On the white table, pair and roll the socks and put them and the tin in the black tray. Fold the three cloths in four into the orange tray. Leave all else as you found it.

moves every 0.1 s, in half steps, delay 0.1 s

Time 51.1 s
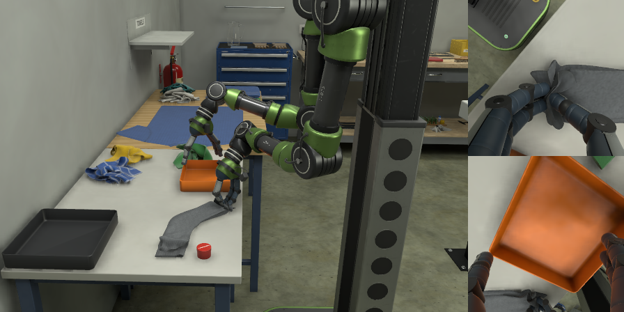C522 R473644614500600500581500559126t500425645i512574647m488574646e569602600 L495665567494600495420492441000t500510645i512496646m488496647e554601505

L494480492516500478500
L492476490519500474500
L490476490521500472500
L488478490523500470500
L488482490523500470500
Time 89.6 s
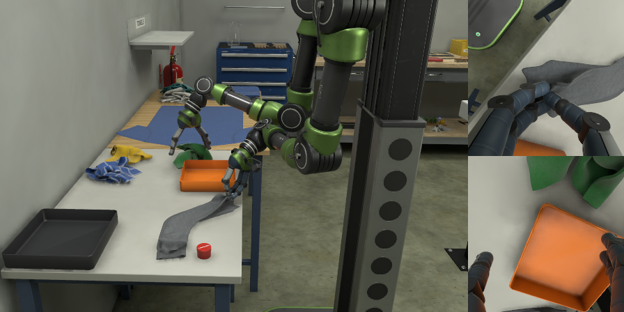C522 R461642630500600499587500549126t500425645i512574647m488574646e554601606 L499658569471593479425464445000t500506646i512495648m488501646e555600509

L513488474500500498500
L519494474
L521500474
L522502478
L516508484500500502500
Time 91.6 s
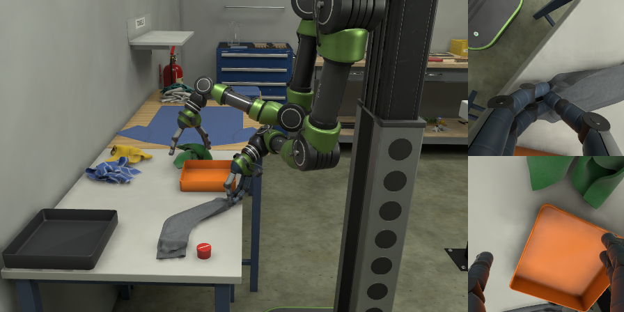C522 R461642630500600499587500549126t500425645i512574647m488574646e554601606 L500664571469592477425462446000t500506646i512495648m488501646e555599513

Lt500483491i500516492m500511494
L500498498t500491494i500508495m500503497
Lt500506499i500493498m500488500
Lt500517500i500487499m500480501
L502498498t500519501i500481500m500483501
Lt500515501i500484500m500484501
Lt500506500i500492500
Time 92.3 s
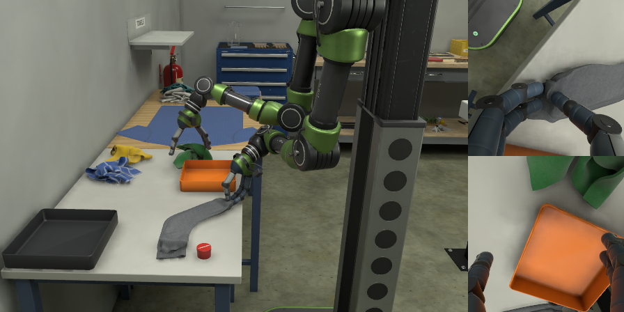C522 R461642630500600499587500549126t500425645i512574647m488574646e554601606 L500663571469592477425462446016t500518645i512485647m488486646e555599513

hold
hold
L502498498
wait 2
L502496498
hold
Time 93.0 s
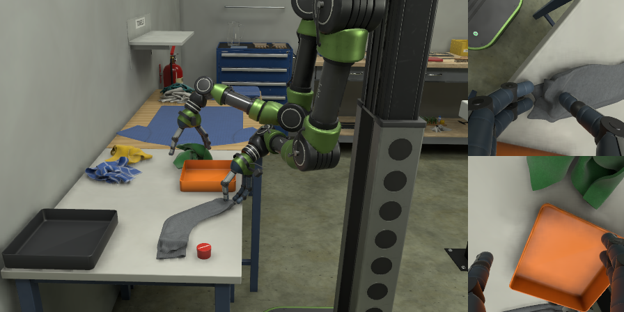C522 R461642630500600499587500549126t500425645i512574647m488574646e554601606 L500663571469592477425462446030t500524645i512477647m488477647e555599513

hold
L504496500502500498500
L506494502
L506488504506500494500
L506484504508500490500
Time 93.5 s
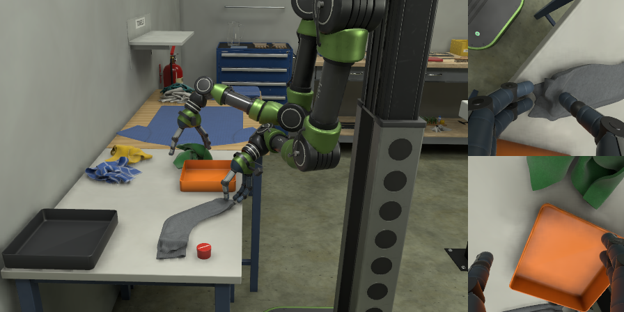C522 R461642630500600499587500549126t500425645i512574647m488574646e554601606 L501662571470593478425463445030t500524645i512477647m488477647e555599512

L500476504512500486500
L492472504514500482500
L488472502514500482500
L490478500512500486500
L496486500
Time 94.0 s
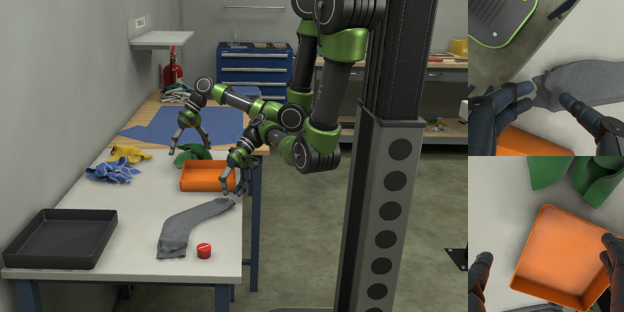C522 R461642630500600499587500549126t500425645i512574647m488574646e554601606 L500658573481597486422477443030t500524645i512477647m488477647e555600510

hold
hold
hold
L500504498500498498500t500498499i500502499m500502499
L498510498502496496500t500494499i500504499m500505499
L494520498504490494500t500498500i500501500m500502500
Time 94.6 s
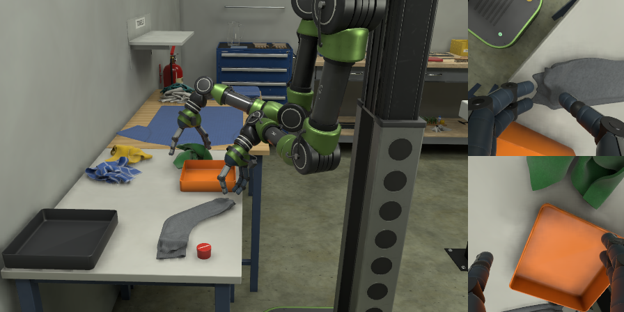C522 R461642630500600499587500549126t500425645i512574647m488574646e554601606 L500657573484598488421480442028t500523645i512478646m488478646e554600510

L492528498506488492500t500496499i500503499m500503499
L494530498506488492500t500502501i500499501m500498501
L496526496504492494500
L500522498m500498501
L500520496
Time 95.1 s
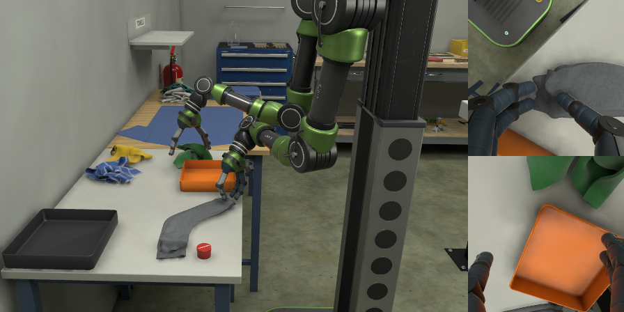C522 R461642630500600499587500549126t500425645i512574647m488574646e554601606 L498663573490599490425486436026t500522645i512478647m488479647e552599511

L502516498502498500500t500501500
L502510498
hold
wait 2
L500502498498500502500t500495500i500506500m500505500
L500504498
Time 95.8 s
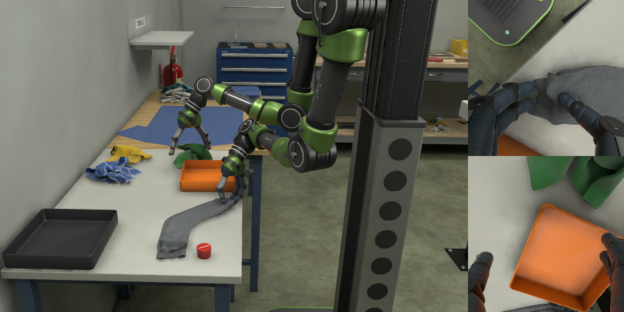C522 R461642630500600499587500549126t500425645i512574647m488574646e554601606 L498665573490599491425486435027t500523646i512478647m488479647e552599512

L500504498498500504500t500495500m500505500
L500502496498500504500t500495500i500505500m500505500
L500502496496500504500t500495500i500505500m500505500
L500502496496500504500t500495500i500505500m500505500
L500502496496500504500t500495500i500505500m500505500
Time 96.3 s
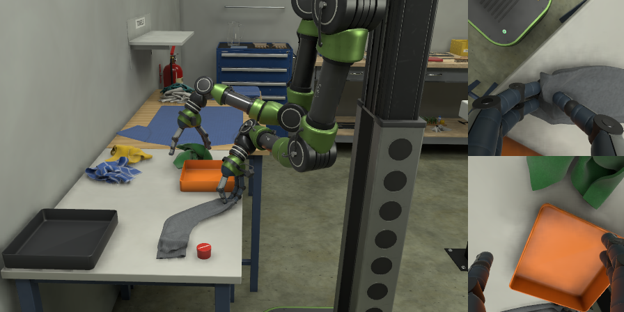C522 R461642630500600499587500549126t500425645i512574647m488574646e554601606 L498666573488599489426484435013t500516646i512486647m488486646e552599512

L500502496496500506500t500494500i500505500m500505500
L500502498494500506500t500494500i500505500m500505500
L502502498494500508500t500494499i500505500m500505500
L502502498492500508500t500493499i500505500m500505500
L502502498492500508500t500499499i500505500m500505500
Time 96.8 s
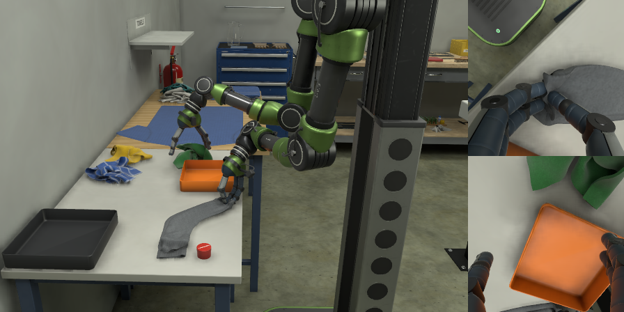C522 R461642630500600499587500549126t500425645i512574647m488574646e554601606 L497666572484598486427478436001t500510646i512493647m488492647e552599513

Li500506500m500506500
Li500506499m500507499
Lt500491497i500505497m500505497
Lt500484494i500508495m500508495
Lt500479490i500512493m500511493
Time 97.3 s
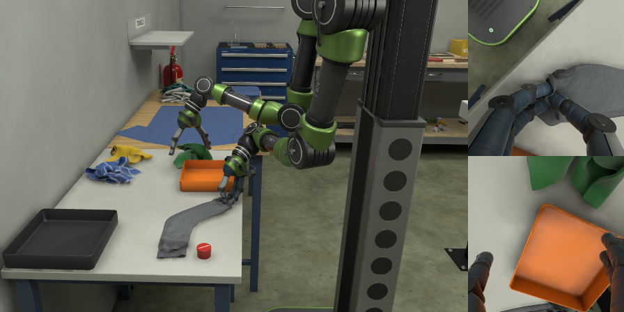C522 R461642630500600499587500549126t500425645i512574647m488574646e554601606 L497666572480596482427474437000t500510646i512497647m488496647e552598515

Lt500481491
Li500512494
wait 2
L500496496502500498500
L500492496504500496500
L496484492510500490500
L494476490516502484500
L488470486522502478500
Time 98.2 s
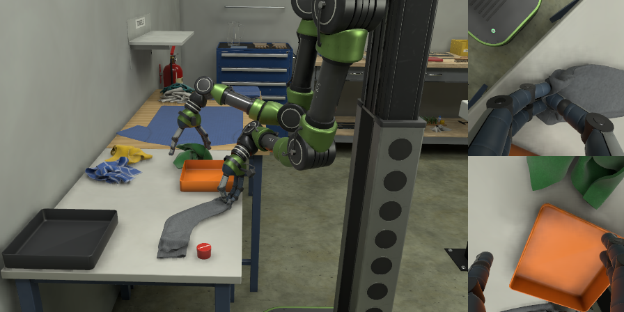C522 R461642630500600499587500549126t500425645i512574647m488574646e554601606 L497665572483597484427477436000t500508646i512496647m488495647e552599513

L486468484524500476500
L484470482525500471500
L482472482525500471500
L482478480525500469500
L480484478525500471500
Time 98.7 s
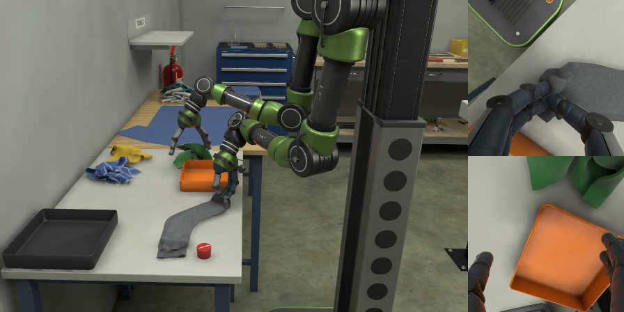C522 R461642630500600499587500549126t500425645i512574647m488574646e554601606 L494659569501600501424502435000t500508645i512496647m488495647e552600507

L476488476527500471500
L476494476527500469500
L473500475527500469500
L473506475525500469500
L473512475525500471500
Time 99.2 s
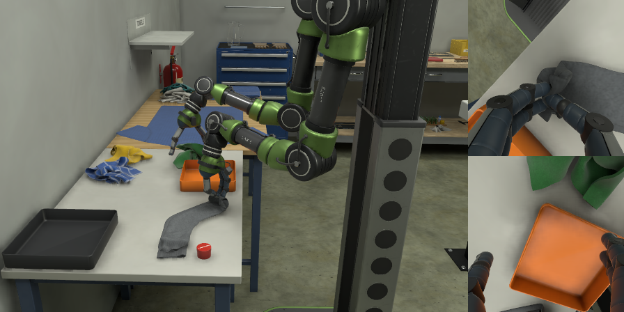C522 R461642630500600499587500549126t500425645i512574647m488574646e554601606 L489657565524595521428531438000t500508645i512496647m488495647e550600503

L473516475525500471500
L476518476523500474500
L480520478522500478500
L486518484516500484500
L492512490510500490500
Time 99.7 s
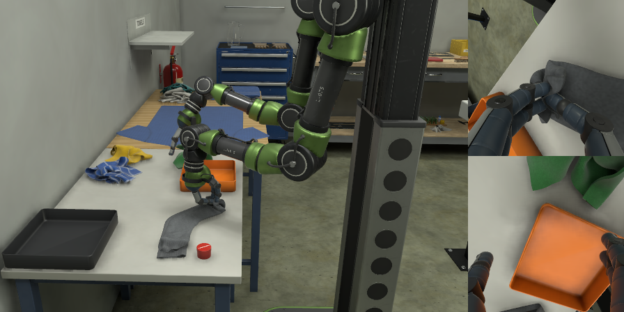C522 R461642630500600499587500549126t500425645i512574647m488574646e554601606 L484660561542583537437556446000t500508645i512496647m488495647e544600503

L498506494504500494500
hold
hold
hold
L500500498494500508500t500486493i500510495m500511495
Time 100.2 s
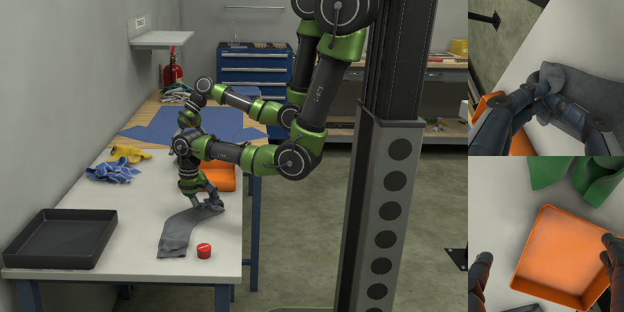C522 R461642630500600499587500549126t500425645i512574647m488574646e554601606 L483662560546579540440561448000t500508645i512496647m488495647e542599503

L498500498488498516500t500497497i500500498m500501498
L498500498482498522500t500509500i500488500m500489500
L500500498480498524500t500513500i500484500m500486500
L500500498478500524500t500515501i500483500m500485500
L498500496477500526500t500508500i500491500m500492500
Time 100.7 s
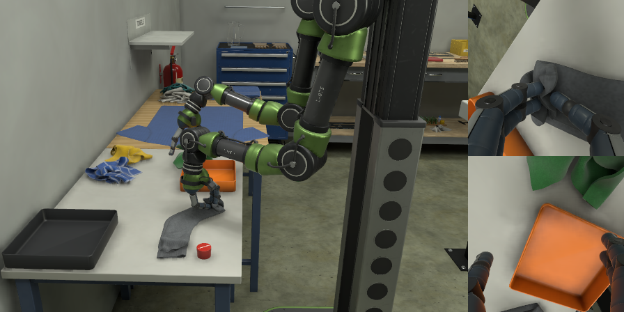C522 R461642630500600499587500549126t500425645i512574647m488574646e554601606 L482662559534589531433546441019t500519645i512483646m488483647e546600503

L498500496477500526500t500503500i500497500
L500498496477500526500
L500498498479500526500t500498500m500502500
L500498498477500526500t500495499i500503499m500504499
L498498496475500529500t500492498i500505499m500506499
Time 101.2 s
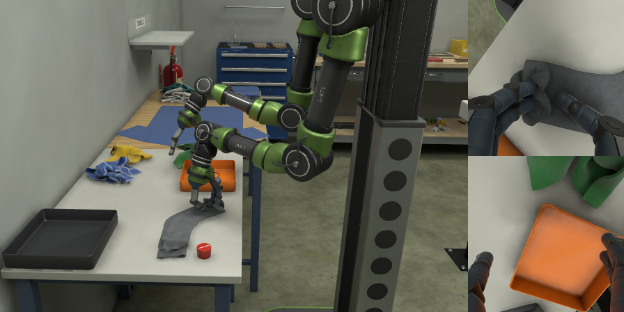C522 R461642630500600499587500549126t500425645i512574647m488574646e554601606 L481663558516598514427522436022t500520645i512480646m488481646e549600503

L498498494473500531500t500494498
L498498494475500531500t500504501i500498501m500497501
L498496496477500528500t500506502
L498496496479500526500
L498494496480500524500
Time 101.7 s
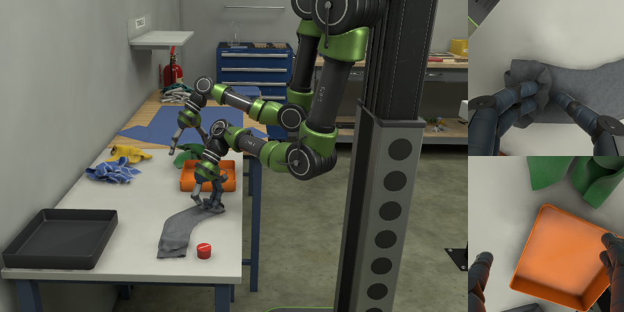C522 R461642630500600499587500549126t500425645i512574647m488574646e554601606 L480662557497600497425496434022t500520645i512481646m488481647e550600504

L500488498484500518500
L502482500490500512500
L504478502492500508500
L506476502494500506500
L516472512492500508500
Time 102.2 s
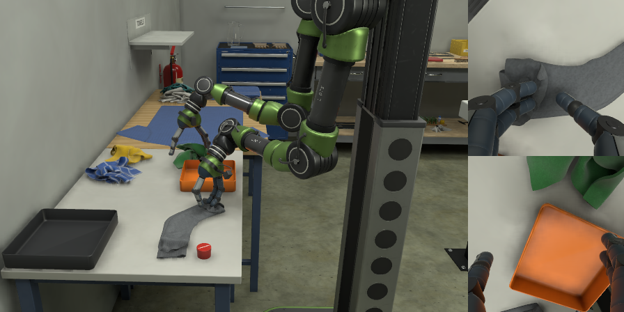C522 R461642630500600499587500549126t500425645i512574647m488574646e554601606 L480659557486598488426481435024t500521646i512480646m488480647e551600505

L526470519490500510500
L537470527488500512500
L537472527490500512500
L526482519492500510500
L514490510
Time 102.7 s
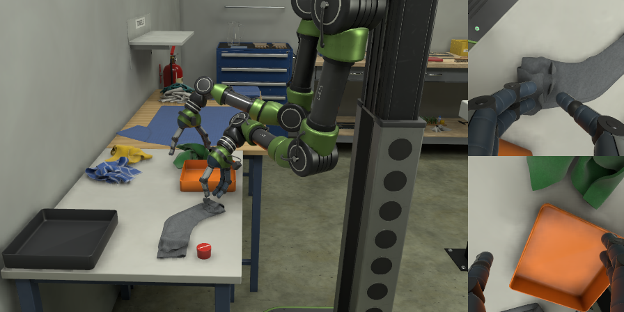C522 R461642630500600499587500549126t500425645i512574647m488574646e554601606 L485653562478596481428471437024t500521646i512480646m488480647e552600508

hold
hold
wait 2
L504502502t500502500i500498500m500499500
L504506506502500498500
L508516514t500501500i500499500
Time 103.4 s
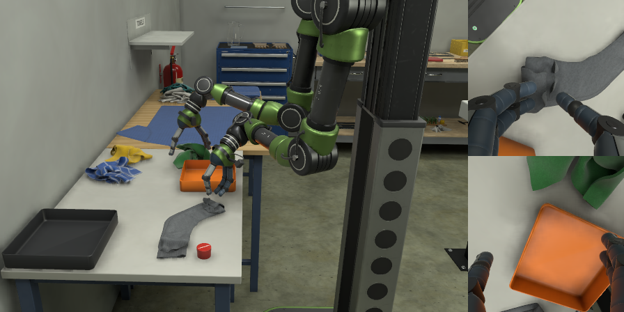C522 R461642630500600499587500549126t500425645i512574647m488574646e554601606 L486653563476595480429469437024t500521646i512480647m488480647e552600509

L510524520504500496500
L510528520
L508526514504500496500
L506524508502500498500
L504524502
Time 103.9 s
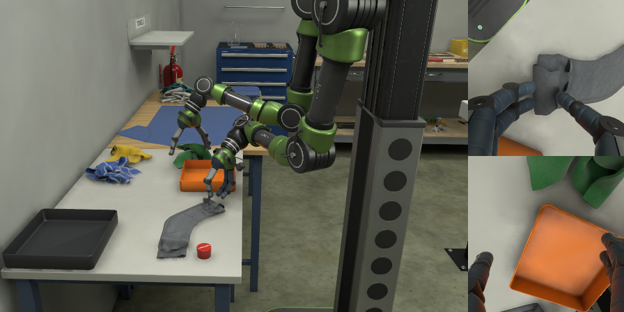C522 R461642630500600499587500549126t500425645i512574647m488574646e554601606 L487657566479596481428472437026t500522646i512479647m488479647e551599511

L502522500
L502522498
L502520500
L502520498
L502514498
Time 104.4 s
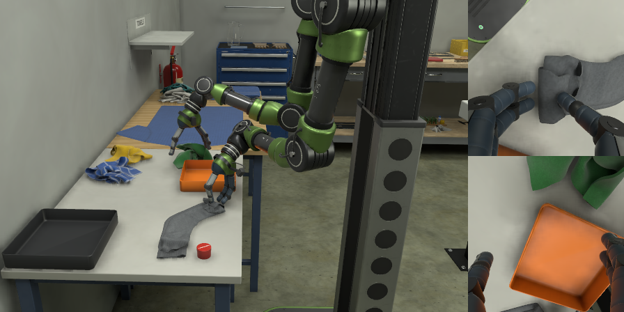C522 R461642630500600499587500549126t500425645i512574647m488574646e554601606 L488663567479596482428472437026t500522646i512479647m488479647e551599512

L502510498
hold
hold
hold
L500500498498500502500t500496500i500504500m500504500
L498500496496502504500t500495500i500505500m500505500
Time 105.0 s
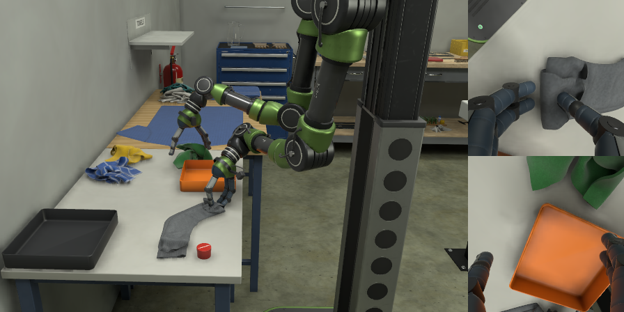C522 R461642630500600499587500549126t500425645i512574647m488574646e554601606 L488665567479596482428472437026t500522646i512479647m488479647e551599513

L498500496496502506500t500495500m500505500
L498502496496500506500t500495500i500505500m500505500
L500502496496500506500t500495500i500505500m500505500
L500500496494500506500t500495500i500505500m500505500
L500500496494500508500t500494500i500505500m500505500
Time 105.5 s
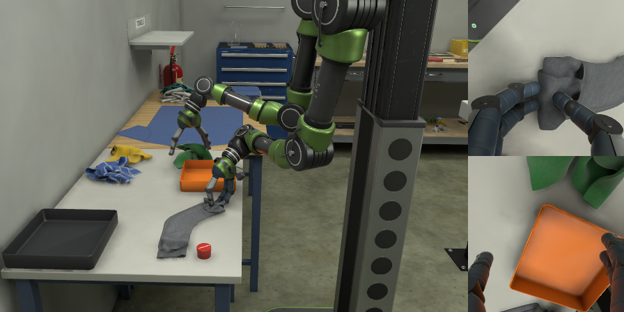C522 R461642630500600499587500549126t500425645i512574647m488574646e554601606 L487665566476595479429468438013t500516646i512485647m488486647e550599513

L498500496492500508500t500494500i500505500m500505500
L498500496490500510500t500494500i500505500m500506500
L500500496490500512500t500494500i500505500m500506500
L500502496488500514500t500493499i500506499m500507499
L500502496488500516500t500497499i500507500m500508499
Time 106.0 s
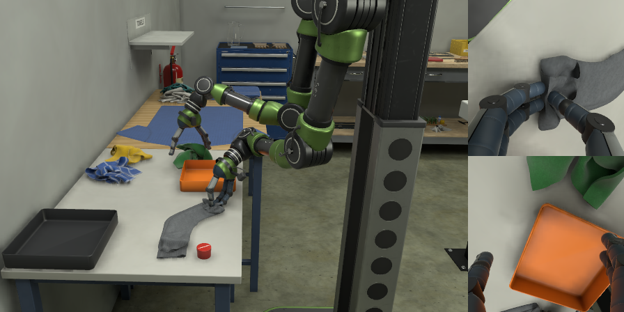C522 R461642630500600499587500549126t500425645i512574647m488574646e554601606 L486665566469591473431458440002t500510647i512491647m488491648e550598516

L500502496490500512500i500507499m500508498
Li500508499m500503498
Lt500491496i500505497m500506497
Lt500485494i500508496m500509496
Lt500481492i500511494m500513495
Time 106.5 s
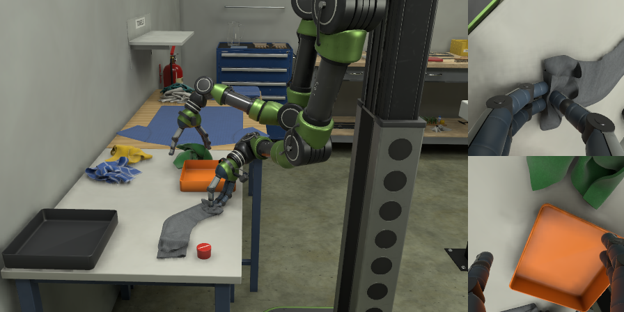C522 R461642630500600499587500549126t500425645i512574647m488574646e554601606 L486665565463587468434451443001t500511647i512493648m488493648e550597518

Lt500481491i500512494m500514494
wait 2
L500496498502500498500
L500494498506500492500
L496486494514500484500
L494480492520498476500
L492474488525498471500
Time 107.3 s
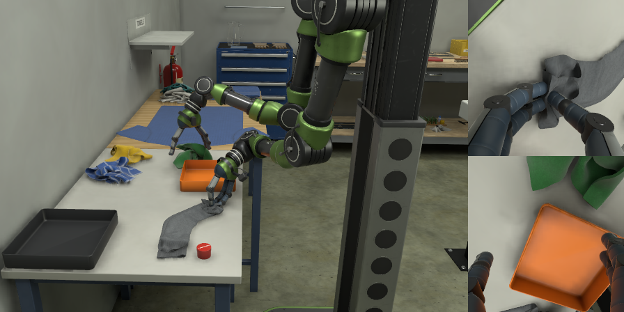C522 R461642630500600499587500549126t500425645i512574647m488574646e554601606 L486665565467590471432456441000t500510647i512493647m488494648e550598516

L490472488527500469500
L488474486529500467500t500483492
L486474484529500467500
L484476482529500467500
L482478482527500467500
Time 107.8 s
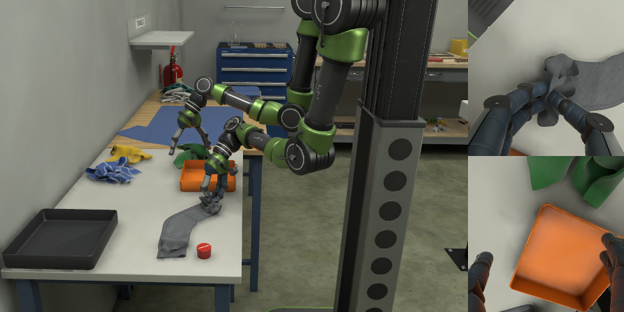C522 R461642630500600499587500549126t500425645i512574647m488574646e554601606 L484660563489599489426484435000t500510646i512493647m488494648e550600509

L480482480527500467500
L480488478527500467500
L478492476529500469500
L477494474529500469500
L477498474529500467500
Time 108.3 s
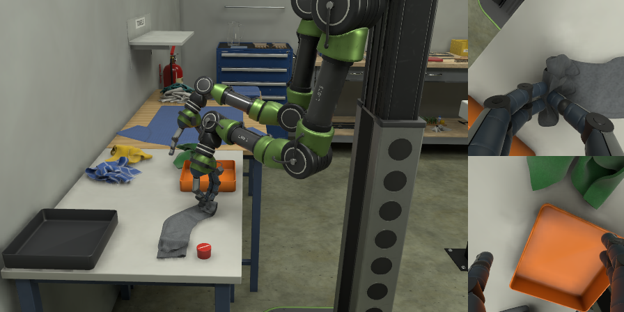C522 R461642630500600499587500549126t500425645i512574647m488574646e554601606 L480657560513599510426516435000t500509646i512493647m488494648e547600505

L475504474529500467500
L475510474529500467500
L475514474529500469500
L480518476527500469500
L480520478525500471500
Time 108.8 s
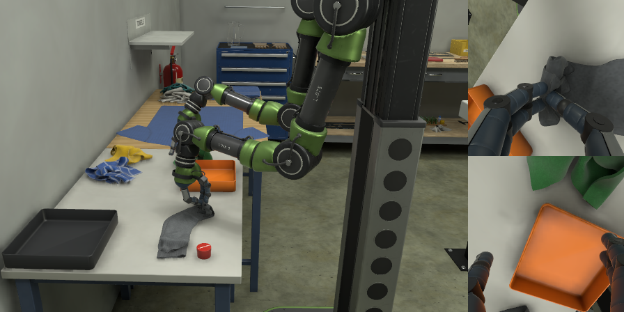C522 R461642630500600499587500549126t500425645i512574647m488574646e554601606 L475658555536588531434547442000t500509646i512493647m488493648e541599504

L486518482520500478500
L492512488514500486500
hold
L500500496
hold
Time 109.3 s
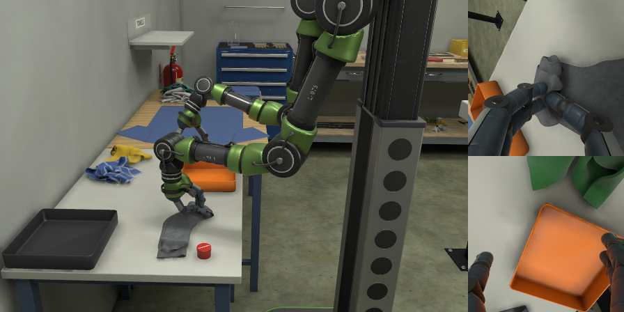C522 R461642630500600499587500549126t500425645i512574647m488574646e554601606 L472661552548577542442564450000t500508646i512493647m488493648e534597503

hold
L502500500490500510500t500487494i500510495m500511494
L504500500482500520500t500497497i500501498m500502497
L506500500475500529500t500509499i500490499m500491498
L504498500475498531500t500513500i500487499m500487499
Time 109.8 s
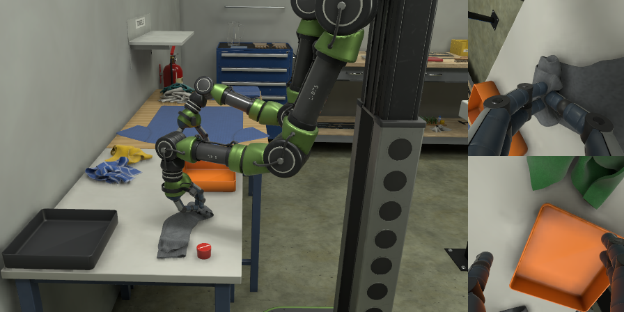C522 R460642630500600499587500549126t500425645i512574647m488574646e554601606 L472661552543582537438557446000t500509645i512492647m488492647e538598503

L504500500477498528500t500514501i500487500m500486500
L502500500478500524500t500508500i500492500m500492500
L502502500477500526500t500502500i500497500m500497500
L500498500475500531500
L502498500473500533500
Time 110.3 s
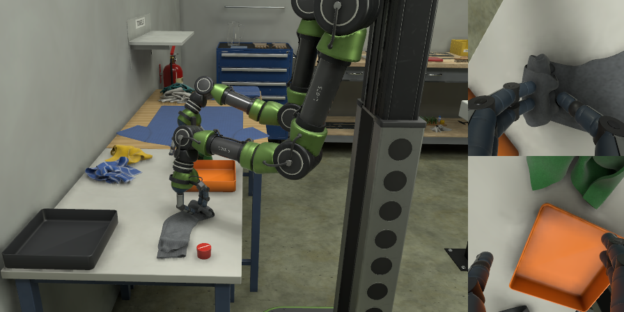C522 R461642630500600499587500549126t500425645i512574647m488574646e554601606 L472662552525595521429533437025t500522645i512479646m488479646e543599504

L504498500473500531500t500497499i500503499m500503499
L502498500475500531500t500493498i500506499m500506499
L500498498475500529500t500494498i500505499
L500498496479500526500
L500496496480500522500t500499500i500501500
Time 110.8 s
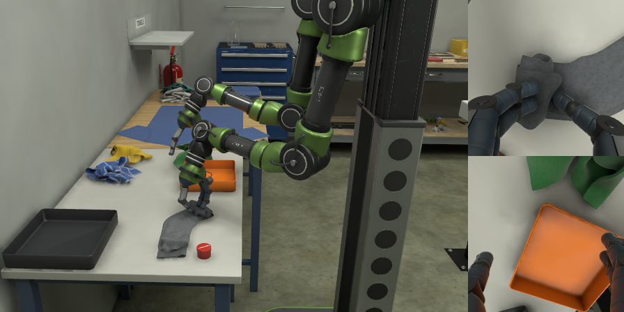C522 R461642630500600499587500549126t500425645i512574647m488574646e554601606 L471661552505600504425506434015t500516644i512484645m488484646e547600504

L502488498484500516500t500506502i500496501m500495501
L504480500490500512500t500506502m500495501
L504476500492500508500
L506474502494500508500
L516470512492500510500
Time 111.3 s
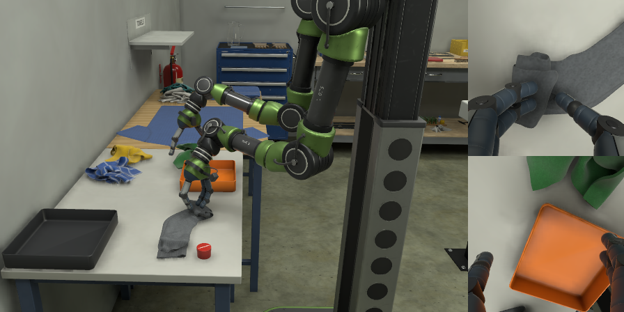C522 R461642630500600499587500549126t500425645i512574647m488574646e554601606 L471658551492599493425489434023t500521645i512481646m488481646e549600505

L528468521490500512500
L537466529486500516500
L539468531486500516500
L528476523
L516488512494500504500
